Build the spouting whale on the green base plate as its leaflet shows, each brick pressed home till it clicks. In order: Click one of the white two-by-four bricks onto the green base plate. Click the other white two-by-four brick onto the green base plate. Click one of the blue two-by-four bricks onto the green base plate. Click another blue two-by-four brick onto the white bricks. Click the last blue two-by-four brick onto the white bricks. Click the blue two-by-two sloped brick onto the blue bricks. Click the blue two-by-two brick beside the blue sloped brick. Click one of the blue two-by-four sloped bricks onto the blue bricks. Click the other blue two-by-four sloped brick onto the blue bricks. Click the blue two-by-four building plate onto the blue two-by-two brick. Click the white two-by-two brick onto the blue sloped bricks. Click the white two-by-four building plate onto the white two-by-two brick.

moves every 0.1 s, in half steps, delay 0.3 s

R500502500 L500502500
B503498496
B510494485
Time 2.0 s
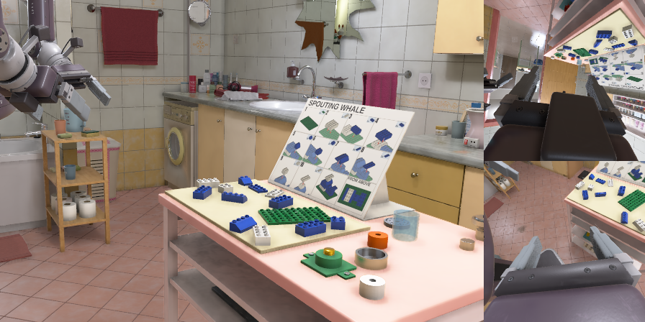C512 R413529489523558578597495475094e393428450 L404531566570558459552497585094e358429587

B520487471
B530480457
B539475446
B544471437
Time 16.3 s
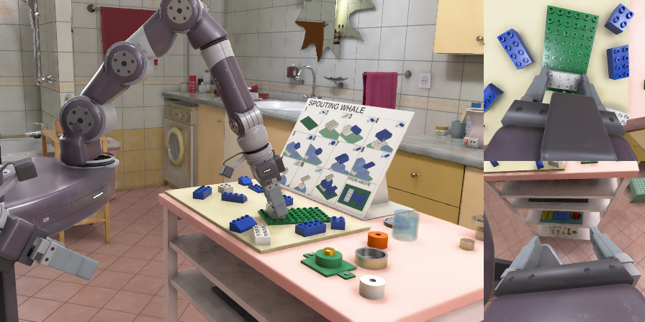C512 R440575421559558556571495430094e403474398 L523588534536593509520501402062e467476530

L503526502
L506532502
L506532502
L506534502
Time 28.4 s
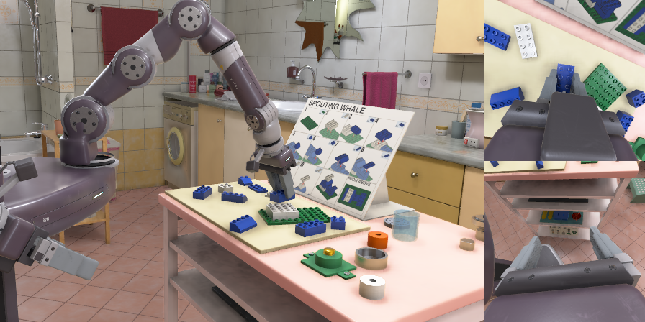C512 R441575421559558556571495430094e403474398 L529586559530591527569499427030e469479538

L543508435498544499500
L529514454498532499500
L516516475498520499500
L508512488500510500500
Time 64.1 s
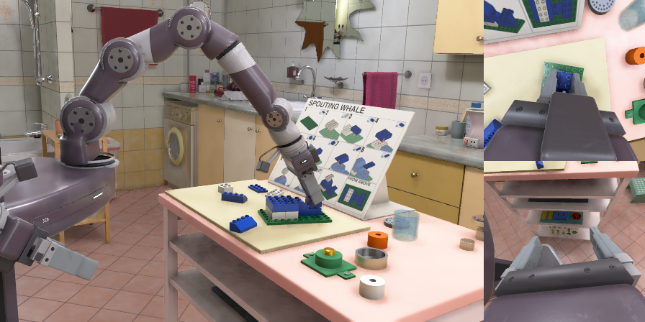C512 R440575421559558556571495430094e404473395 L545583539543590509521500402030e471485533

L504530500
L506534502
hold
hold
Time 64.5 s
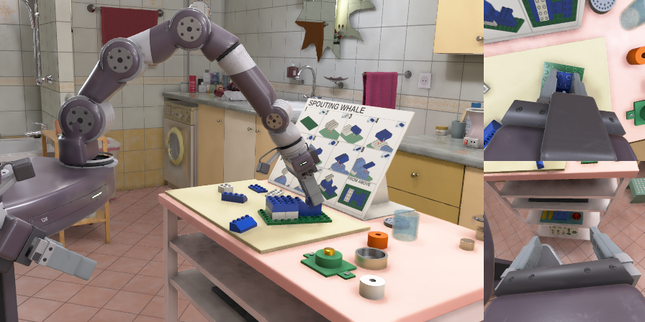C512 R440575421559558556571495430094e404473395 L546584539543590510521500402030e472486533

hold
L503532502
L503530502499500502500
L504534500
L506538502
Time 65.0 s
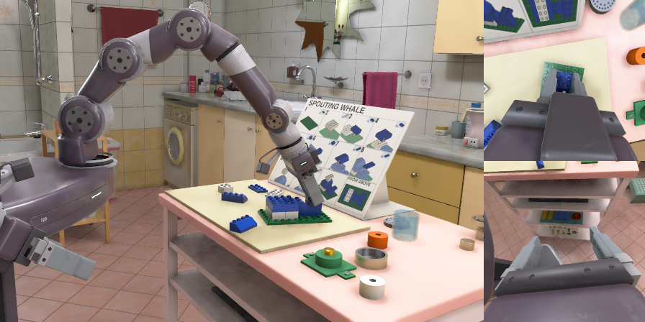C512 R440575421559558556571495430094e404473395 L546584539544589510521500402030e472486533

hold
hold
hold
L502522501
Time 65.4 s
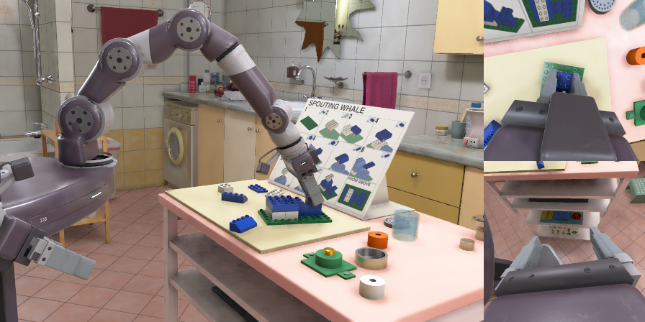C512 R440575421559558556571495430094e404473395 L546584539544589510521500402030e472486533

L500508500499500502511
L500504500
L500504500500500500500
hold
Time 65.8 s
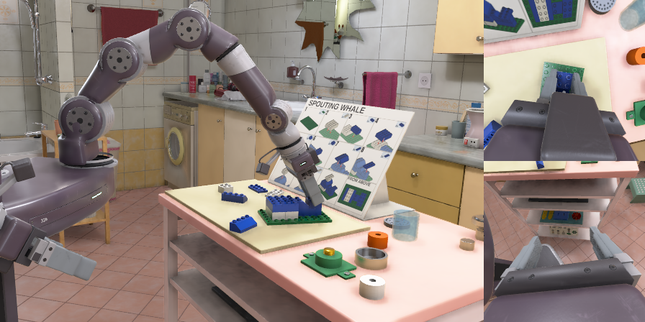C512 R440575421559558556571495430094e404473395 L546584539544589510521500402030e472486533

L498498499
L500484500
L499472502499504502500
L495470504500512504500
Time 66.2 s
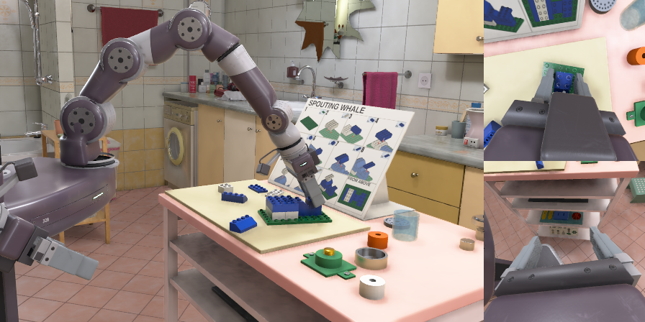C512 R440575421559558556571495430094e404473395 L546584539544589510521500402041e471486532

L489478507501522510539
L480484513500532514500
L472488518500540519500
L460492522503552521500
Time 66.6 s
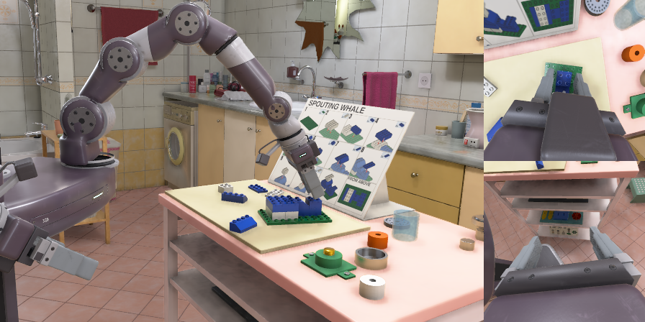C512 R440575421559558556571495430094e404473395 L545579539543590508517500401041e470482533

L450496527505562522500
L442500532507568523500
L438502534508572521500
L435504535511574516500
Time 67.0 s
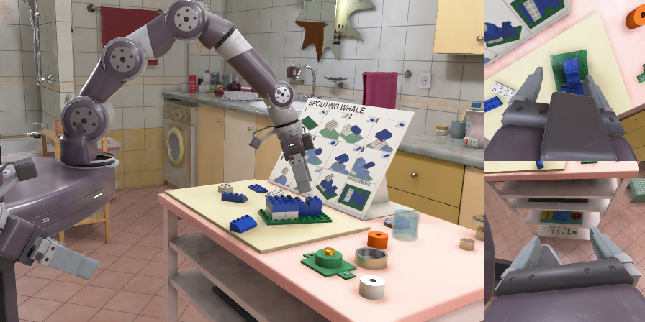C512 R441575421559558556571495430094e404473395 L538576543530595495481501402080e468480538

L433506535510574511500
L430508536507574507500
L429508538504576505500
L429508538499576502500
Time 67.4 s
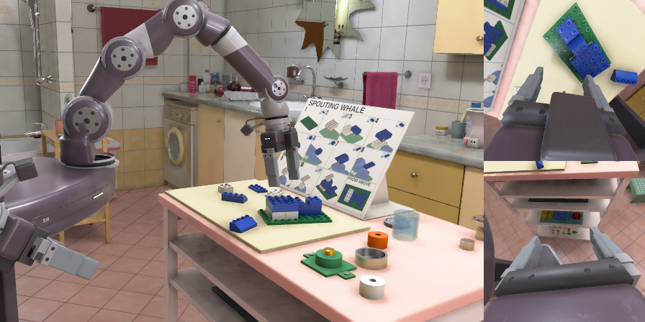C512 R441575421559558556571495430094e404473395 L525576549514598489434501425080e465478543

L429510540494574501500
L429514540490574501500
L432520540487572501500
L443522535486564503500
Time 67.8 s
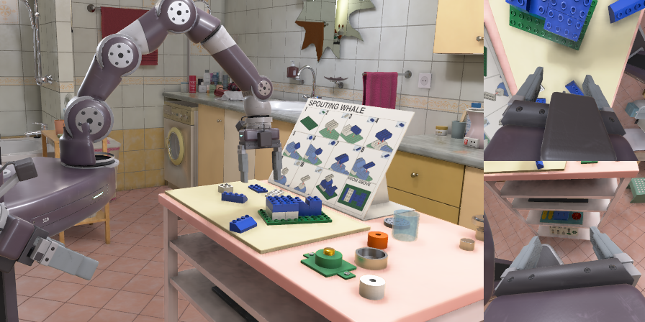C512 R440575421559558556571495430094e404473395 L511577557506598484404501472080e460476548

L454526528488554504500
L469526518490540505500
L484522511493528503500
hold
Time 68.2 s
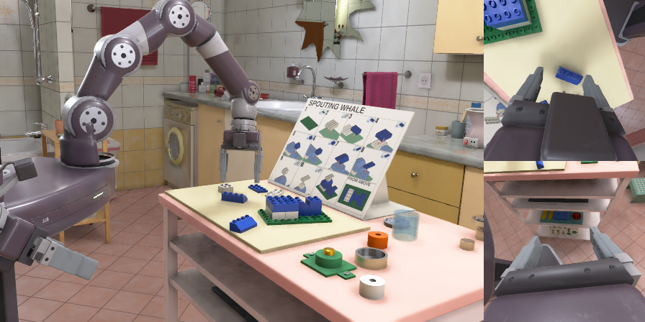C512 R440575421559558556571495430094e404473395 L498580565495596473402501521080e458477556

L497506501
L498502499500500500500
hold
hold
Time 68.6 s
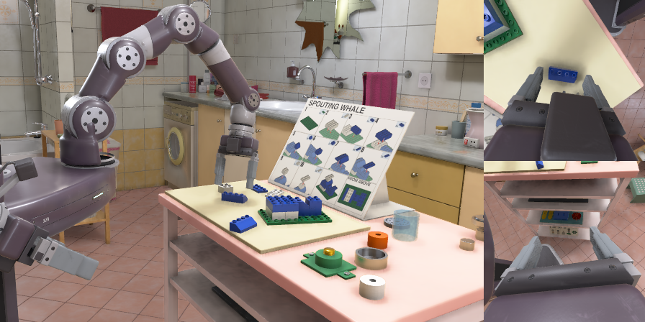C512 R441575421559558556571495430094e404473395 L495583567489595470407501537080e460481559

L501512498502500501500
L502524497
L502528497
L501526498
L498522499
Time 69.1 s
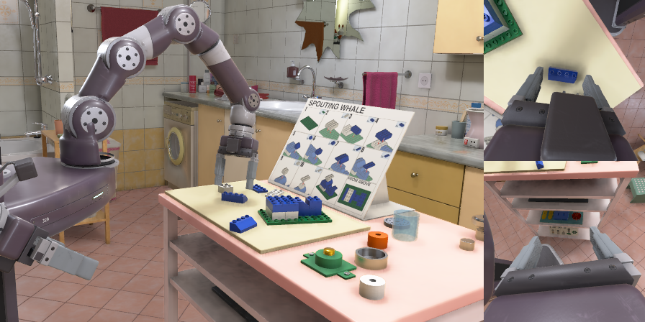C512 R440575421559558556571495430094e404473395 L495584566489595470407501537080e460482559

L498516499
hold
hold
L499500502500500500473
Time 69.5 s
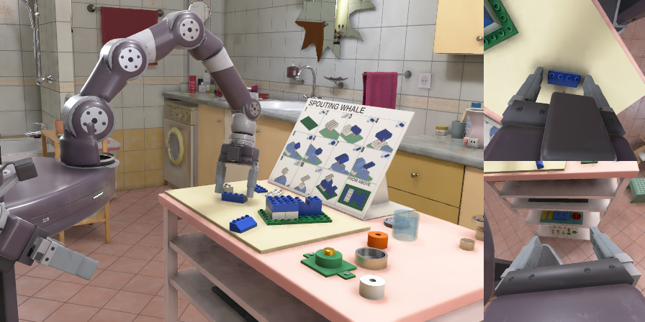C512 R440575421559558556571495430094e404473395 L495590566488595471407500537080e463485560

hold
L500502500
hold
hold
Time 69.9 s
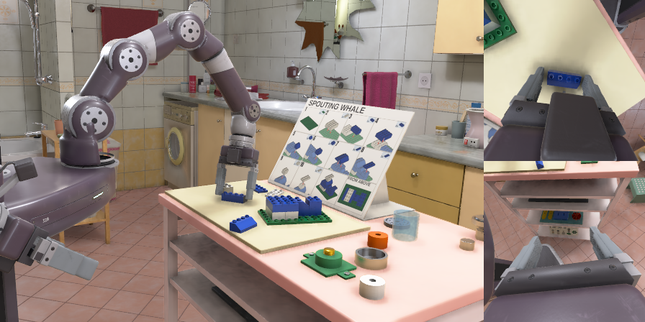C512 R440575421559558556571495430094e404473395 L495590566488595471407500537077e463485560

hold
L501488498500492500500
L503474495500478500500
L509462489500460500500
L517460480500444500500
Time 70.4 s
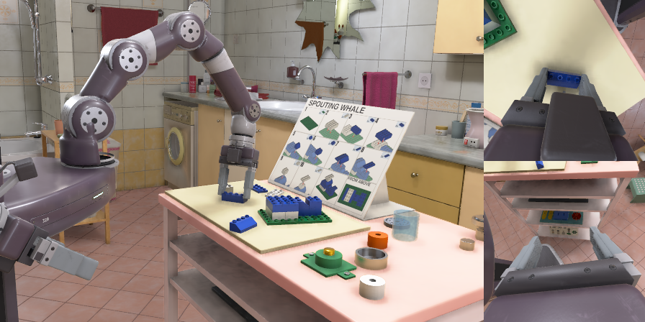C512 R440575421559558556571495430094e404473395 L495590566488595471407500537062e463485560

L528462468500432500500
L535466460499426497500
L538472455499424497500
L540480452498424499500
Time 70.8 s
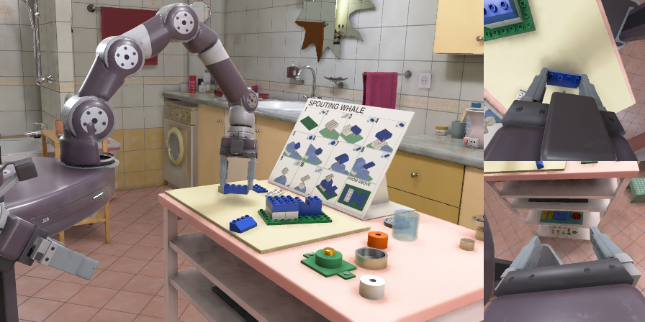C512 R440575421559558556571495430094e404473395 L497583563496595469401499510062e459480558

L540484452498424499500
L539488454499424497500
L539490454499424497500
L538492455498428496500
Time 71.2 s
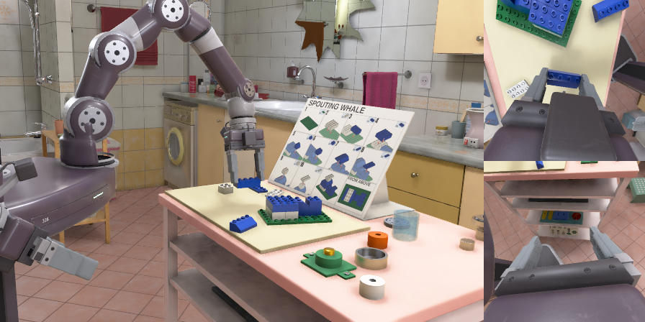C512 R440575421559558556571495430094e404473395 L505577554513595473411499455062e455474550

L535492460498434496500
L529494466497440498500
L524496470498448499500
L523498472498454499500
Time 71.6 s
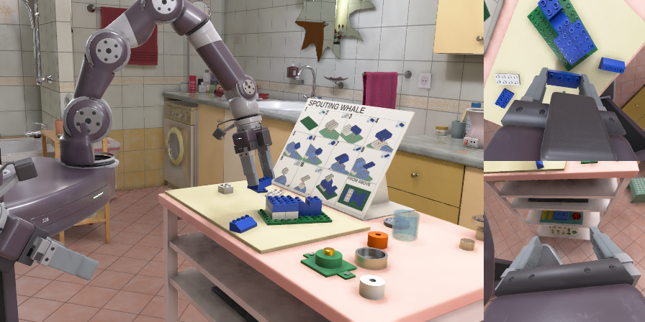C512 R440575421559558556571495430094e404473395 L514575545526595484448500415062e453471542

L520500472498456499500
L518502476498458499500
L516502479499464497500
L512506481498468499500
